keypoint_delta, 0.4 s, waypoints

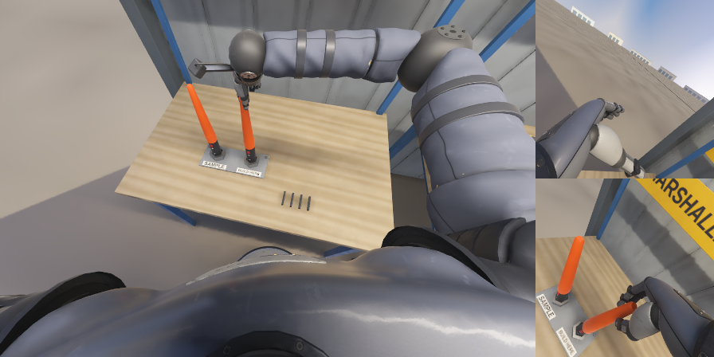R -69 407 456, -1 100 0, -18 0 98, 14, tips 14 31 124, 25 61 125, 6 57 125, -10 43 56, -22 42 51. L -503 137 243, 2 34 94, 100 3 -3, 96, tips 15 12 123, 21 -106 124, 4 -106 125, -13 -107 122, -28 -104 102. Base. Head -8 64. Camera 748, 0 90 44, 100 0 0

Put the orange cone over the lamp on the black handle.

R499501497482500517521500483t504513496i497490497m500497499r500499500l500500500 L499501500 B500500500
